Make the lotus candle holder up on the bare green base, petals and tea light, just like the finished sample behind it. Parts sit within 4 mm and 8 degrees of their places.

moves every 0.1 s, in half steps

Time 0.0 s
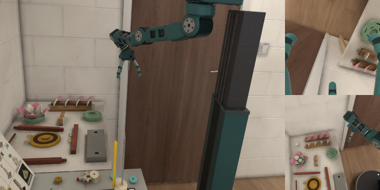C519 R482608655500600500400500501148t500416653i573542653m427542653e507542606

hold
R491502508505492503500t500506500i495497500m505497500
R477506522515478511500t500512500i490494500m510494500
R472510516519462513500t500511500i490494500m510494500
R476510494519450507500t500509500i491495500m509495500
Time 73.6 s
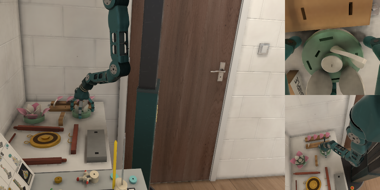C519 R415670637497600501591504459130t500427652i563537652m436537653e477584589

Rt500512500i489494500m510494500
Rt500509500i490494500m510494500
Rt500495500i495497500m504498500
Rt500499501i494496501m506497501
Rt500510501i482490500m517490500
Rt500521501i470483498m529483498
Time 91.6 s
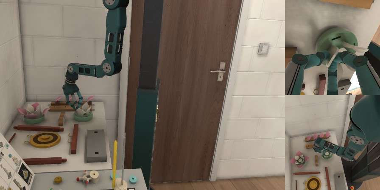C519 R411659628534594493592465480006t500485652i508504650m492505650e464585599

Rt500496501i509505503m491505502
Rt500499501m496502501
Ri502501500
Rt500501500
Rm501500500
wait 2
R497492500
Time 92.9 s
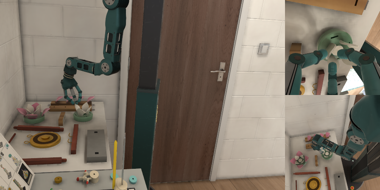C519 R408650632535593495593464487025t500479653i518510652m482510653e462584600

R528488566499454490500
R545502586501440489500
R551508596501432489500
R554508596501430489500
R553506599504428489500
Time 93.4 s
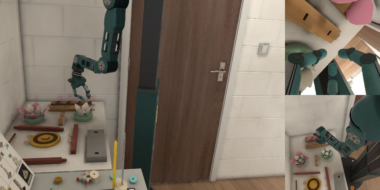C519 R421651656541590517582456537027t500478653i519511652m481511653e459584606

R555506598506428489500
R554506596509428489500
R551506590511428491500
R543504571509426492500
R530504548512424492500
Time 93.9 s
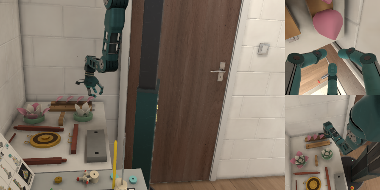C519 R433652679525585547539447575027t500478653i519511652m481511653e459583610

R518502524513424494500
R508500506512424495500
R503500500513424497500
R503500500514424498500
R504500499514424501500
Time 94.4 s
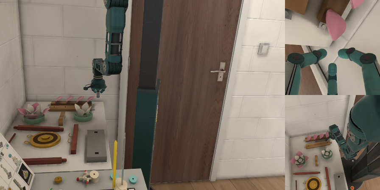C519 R434652681488577562483437576027t500478653i519511652m481511653e466585601

R503500500511426504500
R504500502511428504500
R504502502511430506500
R503502500509430508500
R503500503509430508500
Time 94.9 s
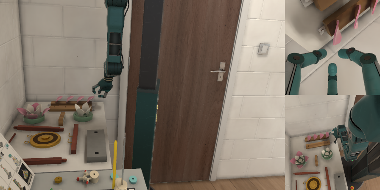C519 R434652681446570547446429545027t500478653i519511652m481511653e467585598

R501500504508430509500
R501500504505430509500
R501500504505434509500
R503502503504442507500
R496506501502458506500
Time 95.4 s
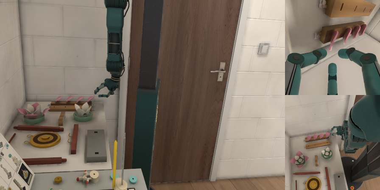C519 R434652681423563512437422507027t500478653i519511652m481511653e467584611

R487508498500476503500
R485510495
R488510495
R493506498
hold
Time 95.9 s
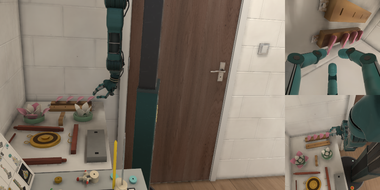C519 R431654680422563506438422503027t500478653i519511652m481511653e467583615

hold
R490510498
R479522497
R469528495
R466528495500498500500
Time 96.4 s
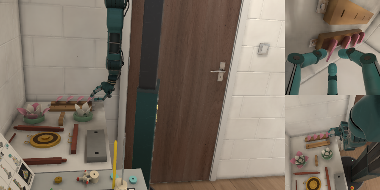C519 R426659680422563506438422503027t500478653i519511652m481511653e466583616

R471524494
R479516494
R489508496
hold
hold
Rt500504500i498499500m503498500
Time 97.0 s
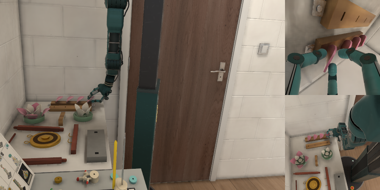C519 R423662679422563505438422503027t500478653i519511652m481511653e464582618

Rt500506500i496498500m505497500
Rt500506500
Rt500506499i496498500m505497499
Rt500506500i496498500m505497500
Rt500505500i496498500m505497500
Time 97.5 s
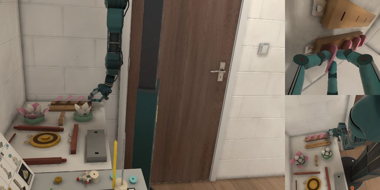C519 R423662679422563505437422503013t500487653i514508652m487507652e464582618

Rt500501500i496498500m504498500
Rt500499500i495497500m505497500
Rt500500499m501499499
Ri495497499
Rt500501499i494497499
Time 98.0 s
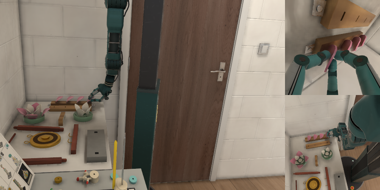C519 R423662679422563505438422503008t500486653i510506653m490506653e464582618

Ri494497499
Rt500507497i492495495m507496496
Rt500520489i477487482m522487484
Rt500531480i466480467m533481470
Rt500533476i464479462m534480466
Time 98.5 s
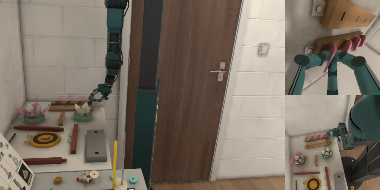C519 R423662679422563505437422503001t500487652i506503652m494503650e464582618

Ri465480463
Rm533481467
Ri465480463
hold
hold
R503490500
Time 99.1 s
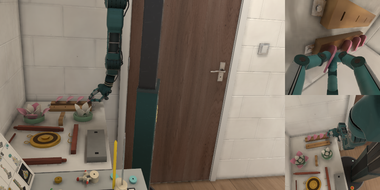C519 R422662679422562505438422503000t500488652i505503651m495503649e464582618

R503480500t500532477
R502472499500496500500
R499466493500490500500
R494472484500472500500
R489482475500452500500
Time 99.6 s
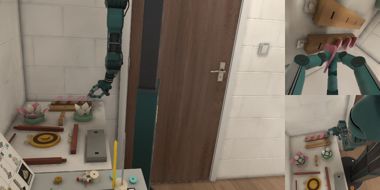C519 R422655676422563495438422494000t500488652i505503651m495503649e465583616

R485486468500436500500
R483486462500426500500
R483486459500422500500
R483484459502422499500
R482484458502424499500
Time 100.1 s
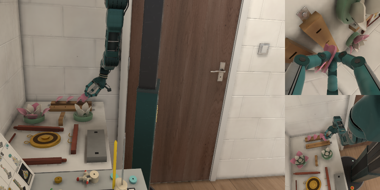C519 R418651665443564447455423455000t500488652i505503651m495503649e460580626

R481484456500424500500
R481486456500422500500
R479486454501422502500
R479486454501424502500
R481486453500424500500
